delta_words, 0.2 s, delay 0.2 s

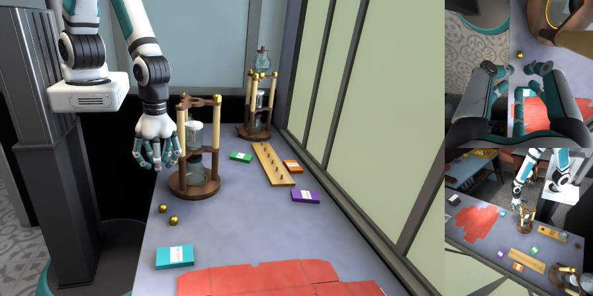R -166 358 634, -1 100 0, 74 1 -67, 39, tips 0 -27 147, 26 -9 146, 16 23 147, -17 22 147, -27 -9 146. Base. Camera 531, 2 43 90, 100 -4 0

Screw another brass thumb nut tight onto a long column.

R down 90 tipaway 0 close 1t500500500i500500500m500500500r501500500l501500500 B500500500
